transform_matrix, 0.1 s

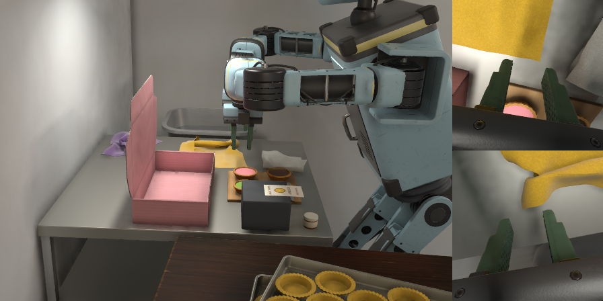R 426 -149 72, 1 0 -100, 100 -1 1, 34. L 418 24 69, 0 1 -100, -100 -5 0, 34. Base. Camera 460 1450 580, 0 -94 -35, -100 -1 3
right matrix: 0.014 1.000 0.011 0.426 1.000 -0.014 -0.001 -0.149 -0.001 0.011 -1.000 0.072; gripper: 0.034
left matrix: 0.052 -0.999 0.001 0.418 -0.999 -0.052 0.006 0.024 -0.006 -0.001 -1.000 0.069; gripper: 0.034
base: 0.000 0.000 0.000

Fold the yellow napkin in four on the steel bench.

right matrix: 0.014 1.000 0.011 0.423 1.000 -0.014 0.000 -0.144 0.000 0.011 -1.000 0.061
left matrix: 0.085 -0.996 0.000 0.420 -0.996 -0.085 0.005 0.020 -0.005 -0.001 -1.000 0.052
